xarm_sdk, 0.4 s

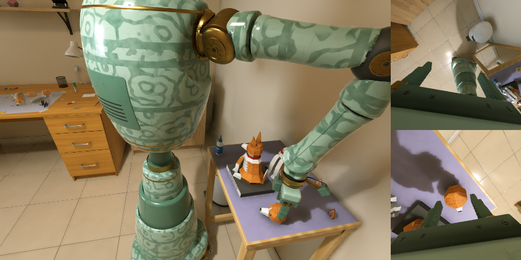R 61 -502 66, 0 -1 -100, -96 -28 0, 67. L 454 242 365, 0 0 -100, 0 -100 0, 110. Base. Camera -434 -483 606, 70 48 -53, 58 -81 3
right.set_servo_cartesian([60.6, -502.3, 65.8, 179.7, -0.3, -73.8])
right.set_gripper_position(516)
left.set_servo_cartesian([454.1, 241.9, 365.1, 180.0, 0.0, 0.0])
left.set_gripper_position(850)
base.move(0.0, 0.0, 0.0)

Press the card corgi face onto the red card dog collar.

right.set_servo_cartesian([61.5, -502.5, 30.3, 179.7, -0.5, -73.9])
left.set_servo_cartesian([454.3, 241.6, 365.0, 180.0, 0.0, 0.0])
base.move(-0.1, -0.2, 0.0)
